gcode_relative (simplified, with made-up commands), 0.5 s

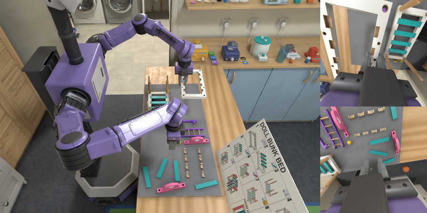R 480 -320 189, -1 0 -100, 0 -100 0, 25. L 559 84 188, 0 -1 -100, -100 4 0, 20. Base. Camera 434 -801 926, 0 69 -72, 100 -1 -1

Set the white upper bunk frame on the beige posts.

T2 G91 G1 X-107.3 Y-22.2 Z29.0 A0.2 B0.2 C1.0 S0.0
